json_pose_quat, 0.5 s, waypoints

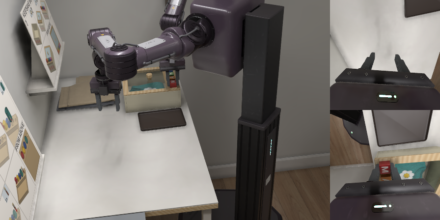R 332 -45 120, 0 0 -100, 75 66 0, 29. L 352 360 197, 0 0 -100, -88 -47 0, 58. Base. Camera -719 1446 1096, 51 -69 -52, -82 -57 -5
{"right": {"position": [0.332, -0.045, 0.120], "rotation": [0.000, -0.411, -0.912, 0.001], "gripper": 0.029}, "left": {"position": [0.352, 0.360, 0.197], "rotation": [0.002, 0.857, -0.515, 0.001], "gripper": 0.058}, "base": [0.000, 0.000, 0.000]}

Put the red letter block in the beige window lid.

{"right": {"position": [0.332, -0.044, 0.119], "rotation": [0.001, -0.412, -0.911, 0.002], "gripper": 0.040}, "left": {"position": [0.352, 0.359, 0.197], "rotation": [0.001, 0.861, -0.508, 0.001]}}
